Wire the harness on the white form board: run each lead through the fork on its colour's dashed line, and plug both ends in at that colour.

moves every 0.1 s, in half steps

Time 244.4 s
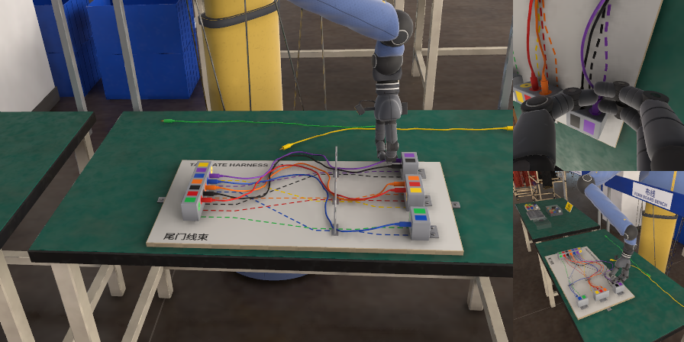C532 R577713591500593463506536593000t500488660i515503658m485510662e490575596

Rt500517488i500490494m500482490
Rt500515489i500492495m500484491
R529486506t500513491i500494496m500486492
R519490504t500511493i500496498m500488494e506492499
R506496503
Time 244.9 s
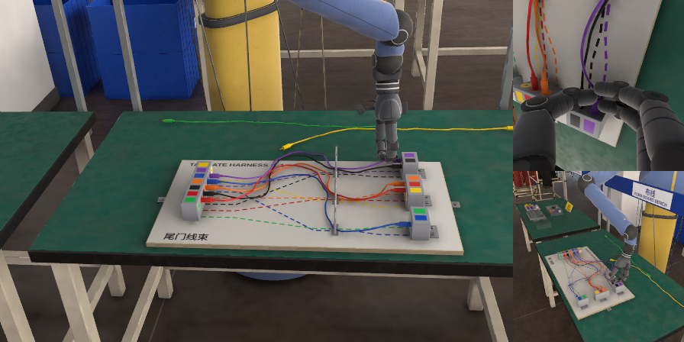C532 R577713592500593463506536593000t500487660i515502659m485510662e489574596

R504496503
R506496503t500512492i500494497
Rt500513491i500494496m500487493
hold
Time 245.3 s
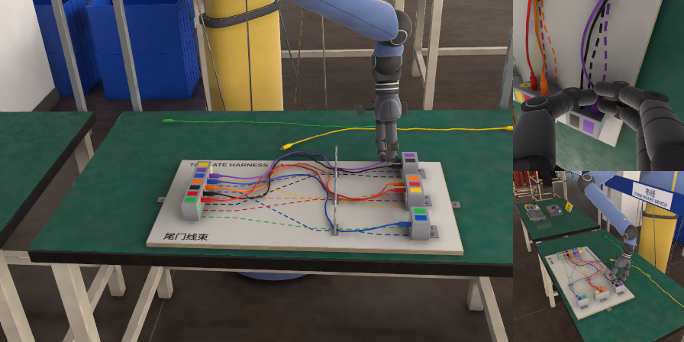C532 R577713592500593463506537593000t500487661i515503659m485510662e489574596

hold
Rt500508494i500500498m500493495
R504496503t500497497i500511500m500504497
Rt500490499i500518501m500512498
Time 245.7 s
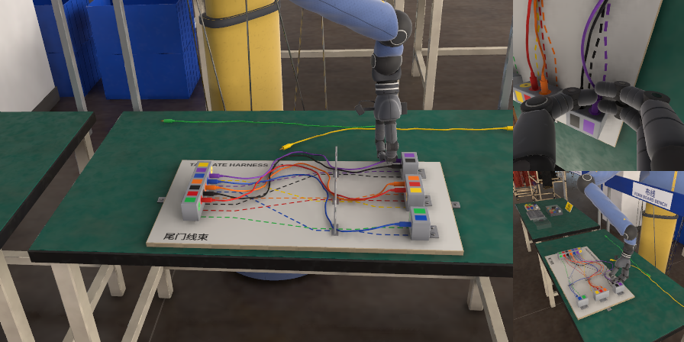C532 R577713592500593463505537593000t500487660i515504659m485510662e489574596

Rt500488500i500519501m500513499
Rt500489501i500513501m500511500
R498494502t500496499i500505500m500505500
R499486506t500500499m500501500
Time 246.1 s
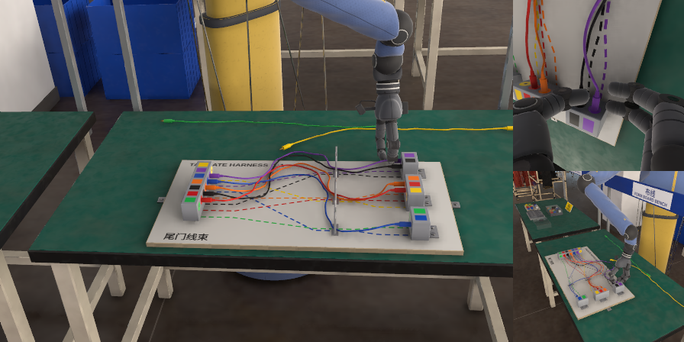C532 R578713592501593463505537593026t500475659i515523660m485523660e489574596

R499476510
R500462512504500500500
R498450512510502501500
R491440507518504502500
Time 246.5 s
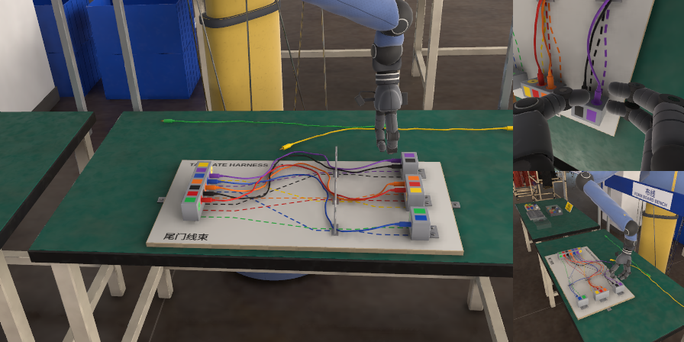C532 R577705594501594467506533594024t500476659i515523660m485523660e486570594

R486436504526506501500
R486442500526506499500
R490458501520504499500e471476492
R496476502512502500500
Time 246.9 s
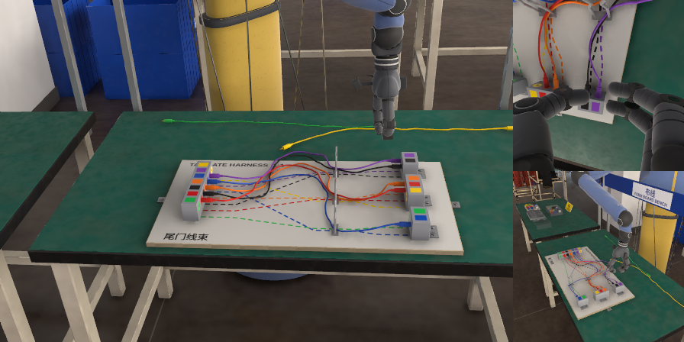C532 R575694594500599483509517598024t500476659i515523660m485523660e478564592

R500490504
hold
hold
hold
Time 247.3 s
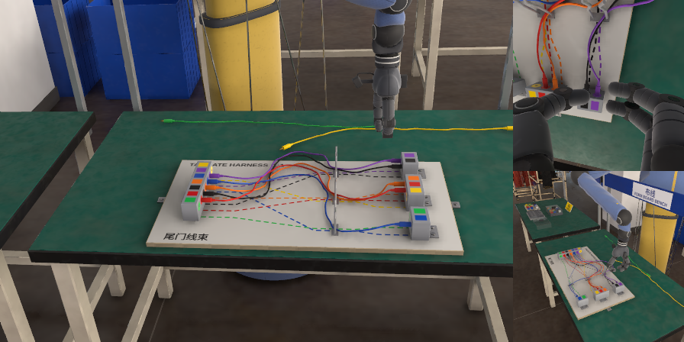C532 R575693594500599485510515598024t500476659i515523660m485523660e478563591

hold
R498498502
hold
hold
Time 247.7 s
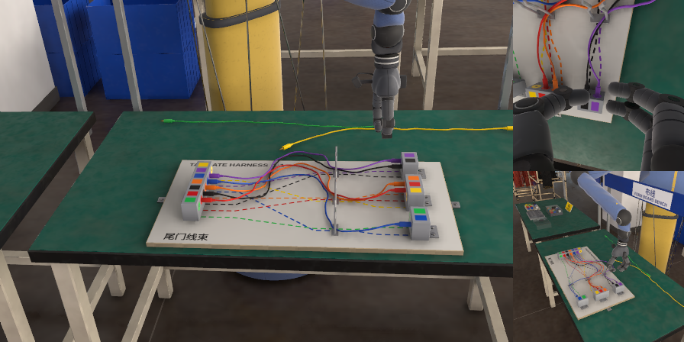C532 R574693594500599485510515598024t500476659i515523660m485523660e477563591

hold
R489488509500496500500
R476482519500490502500
R458478532502484502500
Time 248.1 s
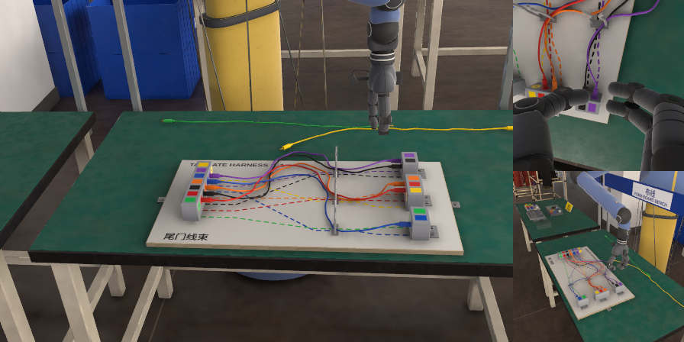C532 R571691597500599485504515599024t500476659i515523660m485523660e475562591

R441478544504476501500
R428486553506472501500
R425498558506472503500e433494498
R423510558506470503500e440496502
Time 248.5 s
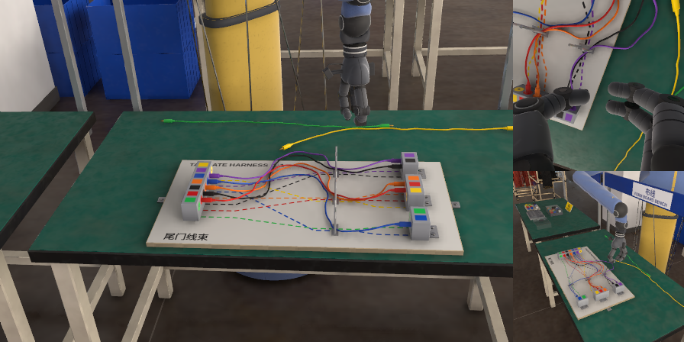C532 R557689607502599489486511598024t500476659i515523660m485523660e461559590

R425520558506470503500
R425530558506470503500
R422536556508470503500
R422536556508470503500
